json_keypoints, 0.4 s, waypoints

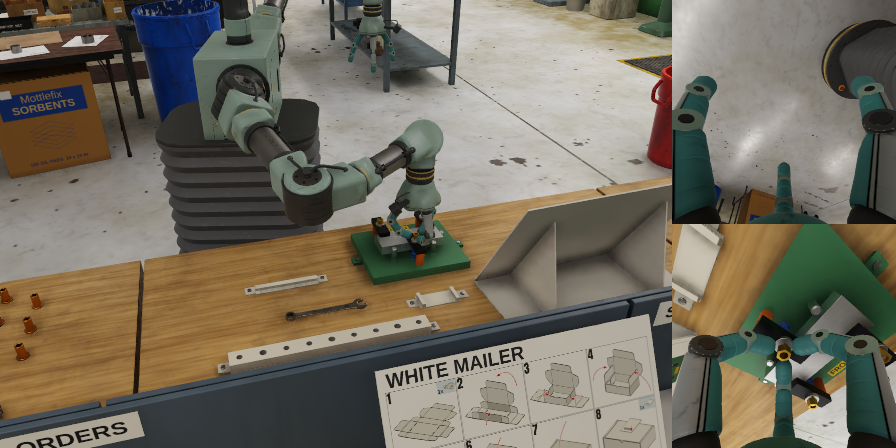R 439 -369 72, -1 0 -100, -36 93 0, 21, tips 0 -19 133, 16 9 133, -16 9 133. L 375 476 235, 0 0 -100, 0 -100 0, 142, tips 0 82 147, 71 -41 147, -71 -41 147. Base. Camera 292 -1484 788, -3 86 -52, 100 1 -3
{"right": {"points": [439.9, -369.5, 192.0, 446.3, -388.4, 72.0, 431.8, -350.3, 72.1], "thumb": [0.0, -18.5, 132.8], "index": [15.7, 9.2, 132.6], "middle": [-16.1, 9.0, 133.0]}, "left": {"points": [375.3, 476.0, 354.7, 375.2, 394.9, 234.7, 375.1, 557.0, 234.6], "thumb": [0.0, 82.0, 146.6], "index": [71.1, -41.0, 146.5], "middle": [-71.1, -41.0, 146.5]}, "base": [0.0, 0.0, 0.000]}

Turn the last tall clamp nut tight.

{"right": {"points": [439.4, -369.0, 191.8, 459.0, -373.3, 71.7, 418.3, -365.4, 72.0], "thumb": [0.0, -19.2, 132.8], "index": [15.9, 8.8, 132.3], "middle": [-16.3, 8.9, 133.1]}, "left": {"points": [375.7, 476.0, 354.5, 375.5, 394.9, 234.5, 375.4, 557.0, 234.5]}, "base": [-0.2, 0.0, 0.000]}
